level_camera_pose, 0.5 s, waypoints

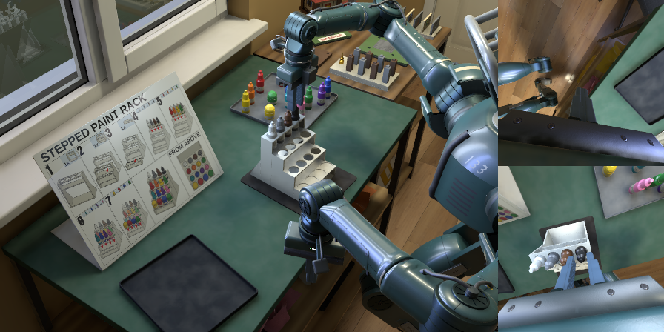R 115 811 1162, -1 100 -1, 64 1 77, 22. L 121 883 677, 0 100 0, -97 0 25, 0. Base. Camera 1766, 0 66 75, 100 0 0
R529703540499600499564501577022 L530721419500600500403500525000 B500500500

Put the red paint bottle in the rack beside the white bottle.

R524700560499600499564501576022 L530721419500600500403500526000
